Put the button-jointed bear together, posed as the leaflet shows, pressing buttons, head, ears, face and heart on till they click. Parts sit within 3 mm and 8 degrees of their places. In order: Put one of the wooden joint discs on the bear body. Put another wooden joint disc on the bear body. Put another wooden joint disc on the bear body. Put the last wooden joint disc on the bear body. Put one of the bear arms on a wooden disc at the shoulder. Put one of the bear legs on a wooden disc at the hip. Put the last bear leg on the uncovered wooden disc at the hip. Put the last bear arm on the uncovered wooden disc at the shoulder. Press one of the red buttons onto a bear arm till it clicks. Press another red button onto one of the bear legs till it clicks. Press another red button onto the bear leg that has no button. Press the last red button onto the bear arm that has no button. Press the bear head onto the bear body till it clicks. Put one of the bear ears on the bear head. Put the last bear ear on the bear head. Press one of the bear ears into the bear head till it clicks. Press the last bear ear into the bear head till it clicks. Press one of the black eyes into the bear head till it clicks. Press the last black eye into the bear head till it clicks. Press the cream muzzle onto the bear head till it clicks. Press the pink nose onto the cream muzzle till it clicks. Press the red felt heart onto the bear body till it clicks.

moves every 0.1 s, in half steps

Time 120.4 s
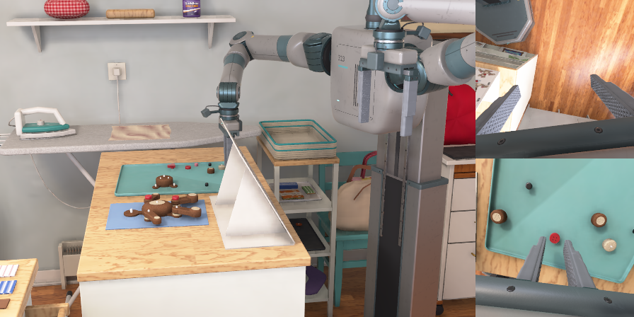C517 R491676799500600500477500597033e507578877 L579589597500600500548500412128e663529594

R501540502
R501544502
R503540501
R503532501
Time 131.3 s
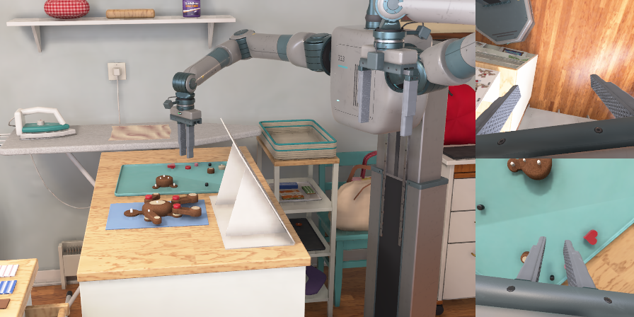C517 R452670819500600500434500575033e508576878 L579589597500600500548500412128e663529594

R503530575502484499500
R501524545500490500500
R502516521
hold
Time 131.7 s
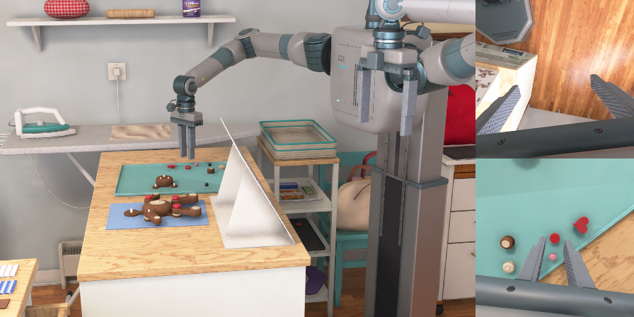C517 R452675829500600500428501570033e511575881 L578589597500600500548500412128e663529594

hold
hold
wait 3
R503496498
hold
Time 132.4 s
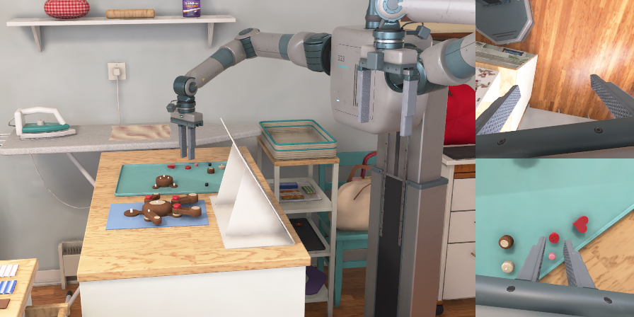C517 R452675829500600500428500570033e512575881 L578589597500600500548500412128e663529594

hold
hold
R502510499500498500500
R502524499
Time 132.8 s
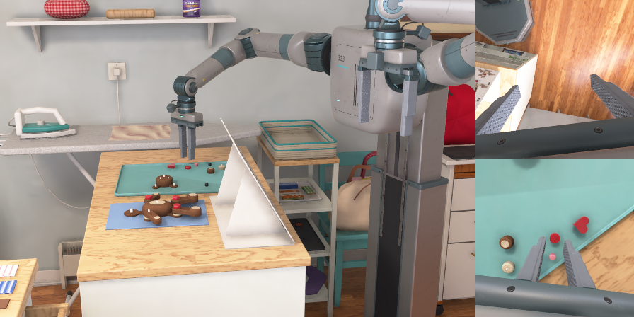C517 R452676829500600500428500569033e511575881 L579589597500600500548500412128e663529594

R502538499
R503544501
R503540501
R503532501
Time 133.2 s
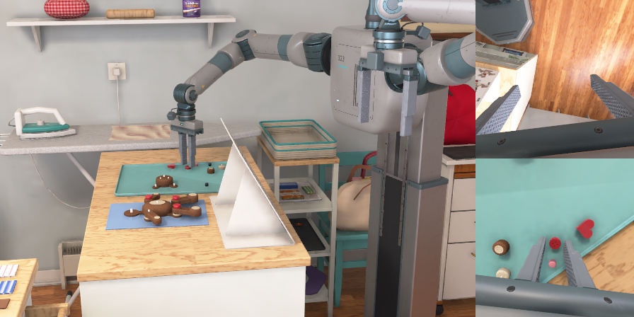C517 R452683829501600500428500569033e509577879 L578589597500600500548500412128e663529594

R503518501
hold
hold
hold
R501500502500500500467
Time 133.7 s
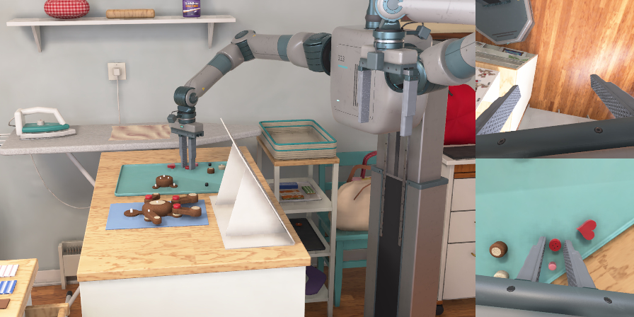C517 R452685829500600500428500569033e508577879 L578589597500600500548500412128e663529594

hold
hold
R502498499
R502494499
R502478499
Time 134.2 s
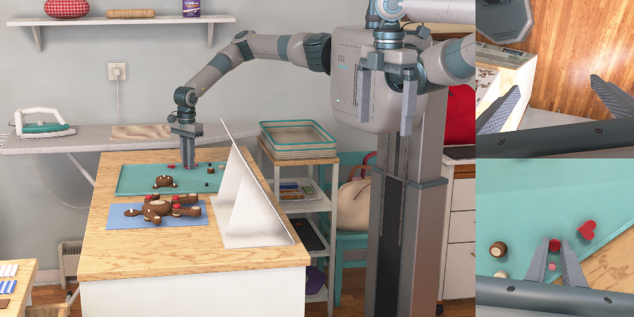C517 R452684829500600500428500569021e508577879 L578589597500600500548500412128e663529594

R502458496
R498444472
R493442442500498500500
R486450408
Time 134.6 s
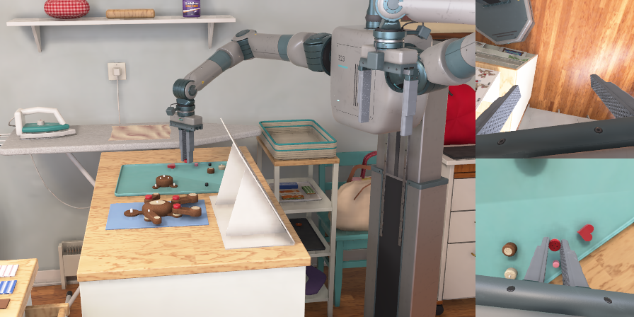C517 R451676823500600500427500569021e509576879 L579589597500600500548500412128e663529594

R482460384500498500500e429506449
R481468368500498500500e418502435
R481474364e413500424
R479476362500498500500e413504417
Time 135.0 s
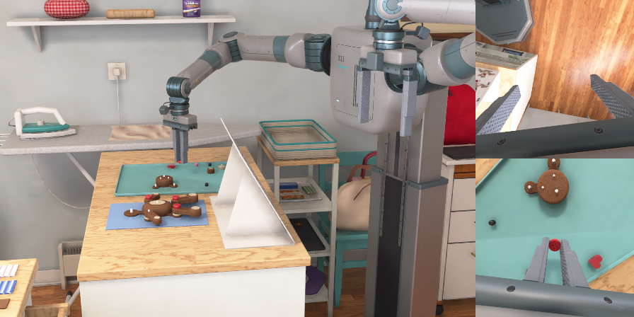C517 R448671801500600500427500568021e496577869 L578589597500600500548500412128e663529594

R481480361
R481484361498498501500
R481486361498498501500
R481488361498496501500
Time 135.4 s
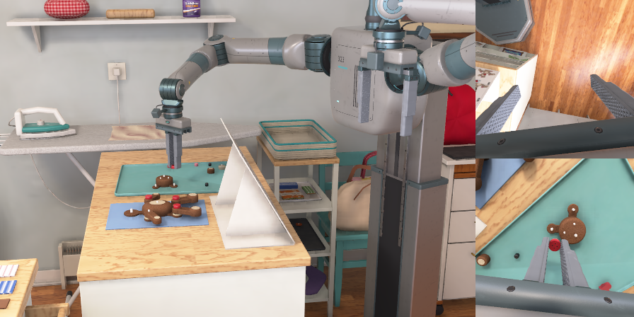C517 R444668778500600500426500567021e482578853 L578589597500600500548500412128e663530594

R481488361
R479492362
R478492360498498501500
R479494362
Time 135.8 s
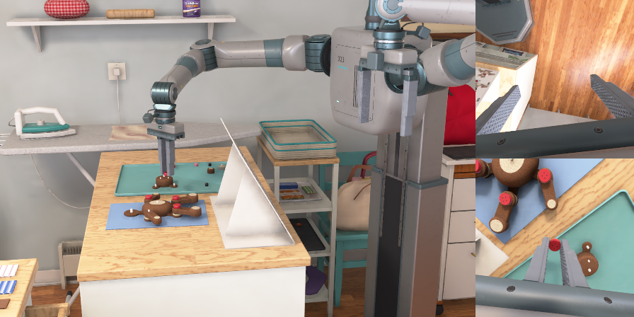C517 R440667754500600500425500566021e471580834 L578589597500600500548500412128e664530594

R481496361e453504370
R481498361498498501500
R478500360
R479502362499496503500
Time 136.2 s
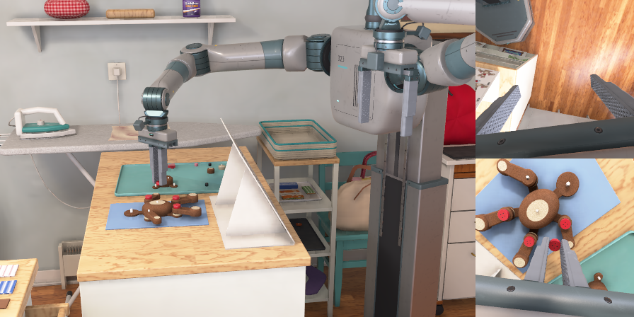C517 R437667730501600500424501565021e464581812 L579589597500600500548500412128e664529594

R479506362
R481512368
R482518377498498501500
R487524405
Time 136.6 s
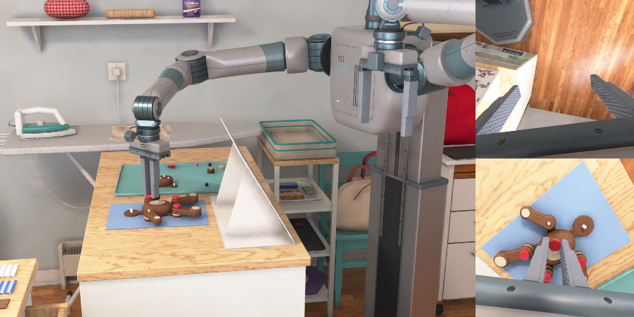C517 R433670708501600500423501564021e462584789 L579590597500600500548500412128e664530594

R491524436
R494518470
hold
R498502501
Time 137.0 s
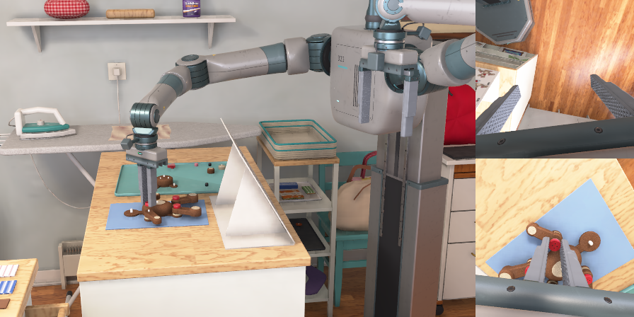C517 R432673702500600500423500564021e463586780 L579589597500600500548500412128e664530594

hold
hold
hold
hold
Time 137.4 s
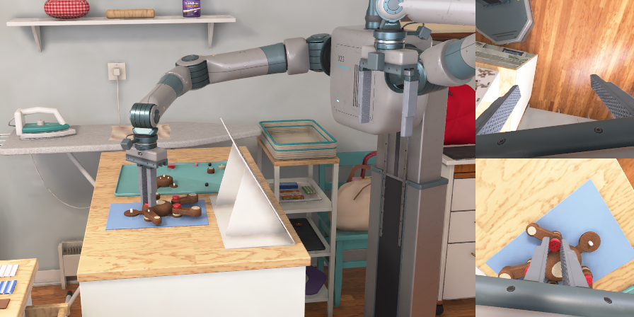C517 R432673701500600499423500564021e463587780 L579590597500600500548500412128e664530594

hold
R501498504
hold
R501498504
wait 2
R501506504
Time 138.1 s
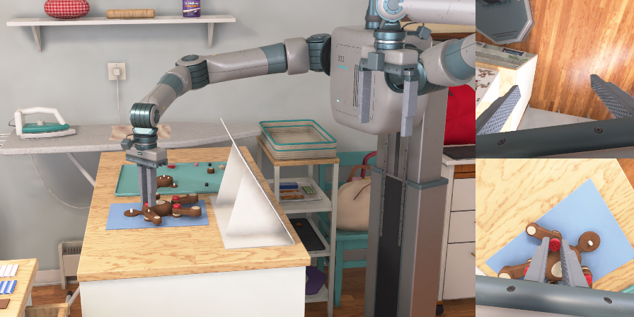C517 R432673702500600499423500564021e463587780 L579590597500600500548500412128e664530594

R501516504
R502522503
R502520503
R502518503
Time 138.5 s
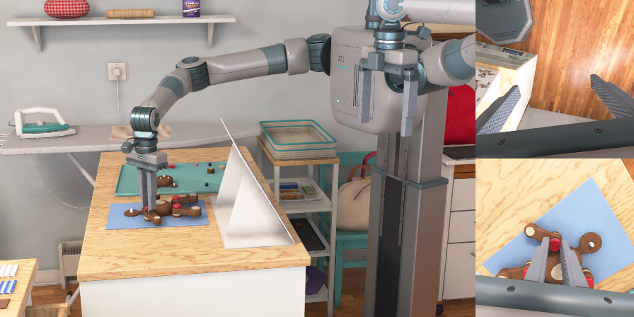C517 R432676702500600500423500564021e463588780 L579589597500600500548500412128e664530594

R502518503
R501518502
R501518502
hold
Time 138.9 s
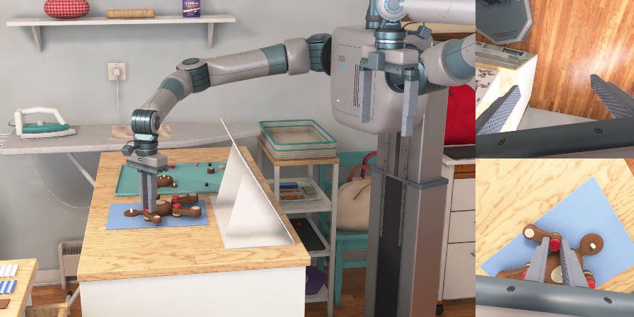C517 R432678702500600499423500564021e463589779 L579589597500600500548500412128e664530594

R502516503
R502506503
R502496503
R502492503
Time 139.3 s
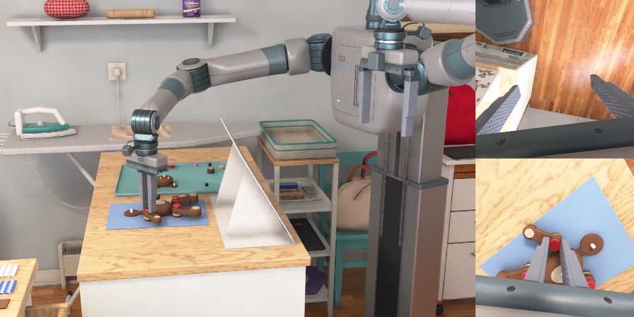C517 R432678702500600499423500564021e463589779 L579590597500600500548500412128e663529594

R502488503
hold
hold
hold
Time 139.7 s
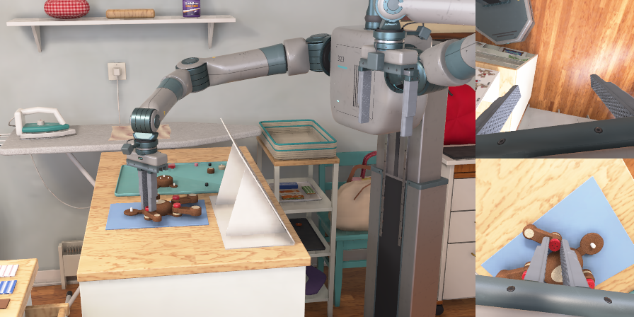C517 R432677702500600499423500564021e463589780 L579589597500600500548500412128e664530594

R499496503
hold
hold
hold
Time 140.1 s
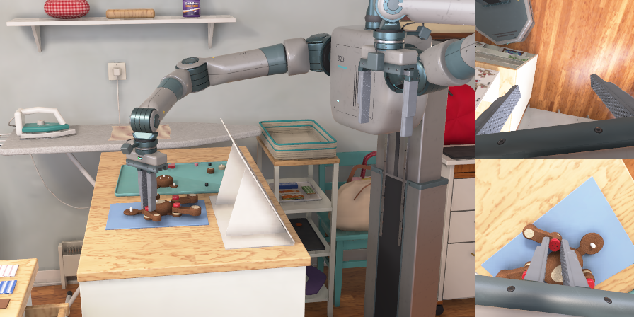C517 R432676702500600499423501564021e463589780 L579589597500600500548500412128e664530594

R502500503
R502504503
hold
hold
hold
